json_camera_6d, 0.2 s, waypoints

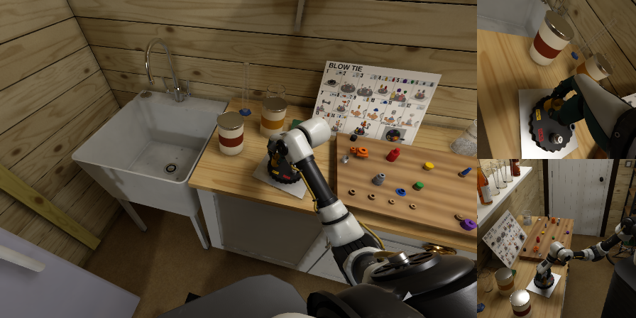R 135 -4 753, -1 67 74, -40 -68 61, 22, tips 15 28 124, 24 64 125, 5 65 125, -9 40 60, -21 40 55. Base. Head -21 48. Camera 1548, 0 -67 -75
{"arm": {"position": [0.135, -0.004, 0.753], "rotation": [-0.915, 0.297, -0.273, -0.403, -0.683, 0.609], "gripper": 0.022, "thumb": [0.015, 0.028, 0.124], "index": [0.024, 0.064, 0.125], "middle": [0.005, 0.065, 0.125], "ring": [-0.009, 0.040, 0.060], "little": [-0.021, 0.040, 0.055]}, "base": [0.000, 0.000, 0.000], "head": [-0.367, 0.839]}

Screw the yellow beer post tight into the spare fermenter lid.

{"arm": {"position": [0.136, -0.004, 0.753], "rotation": [-0.999, -0.034, 0.034, 0.048, -0.744, 0.666], "gripper": 0.007, "thumb": [0.016, 0.041, 0.120], "index": [0.022, 0.056, 0.123], "middle": [0.005, 0.055, 0.122], "ring": [-0.009, 0.040, 0.058], "little": [-0.021, 0.041, 0.053]}, "base": [0.000, 0.000, 0.000], "head": [-0.364, 0.838]}
